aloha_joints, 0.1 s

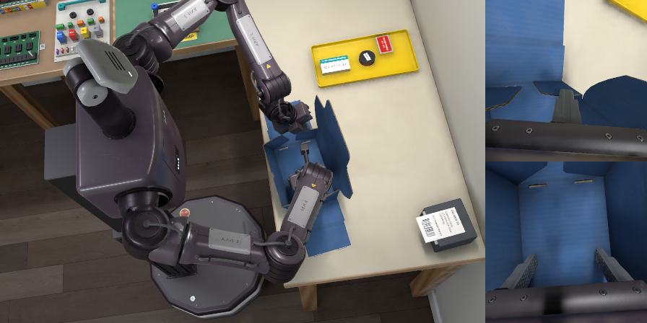R joints 71 18 -109 78 -44 1 51, 449 26 17, -5 38 -92, 99 12 0, 91. L joints 87 39 -122 109 -50 -36 70, 476 165 88, 42 5 -90, 90 10 43, 0. Torso joints 872. Base. Camera 380 -557 1561, -7 40 -91, 98 -13 -14
[1.525, 0.681, -2.125, 1.902, -0.871, -0.633, 1.219, 0.00, 1.233, 0.320, -1.909, 1.358, -0.760, 0.023, 0.886, 0.82, 0.872, 0.000, 0.000, 0.000]

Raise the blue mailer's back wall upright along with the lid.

[1.522, 0.679, -2.125, 1.894, -0.869, -0.624, 1.214, 0.00, 1.218, 0.305, -1.920, 1.328, -0.748, 0.021, 0.875, 0.82, 0.871, 0.000, 0.000, 0.000]
